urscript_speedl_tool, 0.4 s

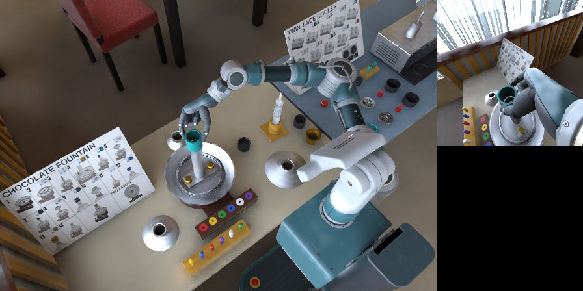R -105 886 561, -11 71 -69, -99 0 16, 30, tips 15 15 125, 15 74 125, 6 45 63, -10 43 56, -22 42 50. Base. Camera 1222, -3 86 51, 100 3 0

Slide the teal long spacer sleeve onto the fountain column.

speedl(in_tool([-0.013, -0.002, 0.013, 0.00, 0.00, 0.00]), a=5)
rq_move(216)
set_thumb([0.000, 0.000, 0.000])
set_index([0.000, 0.000, 0.000])
set_middle([0.000, 0.000, 0.000])
set_ring([0.000, 0.000, 0.000])
set_little([0.000, 0.000, 0.000])
set_base([0.000, 0.000, 0.000])
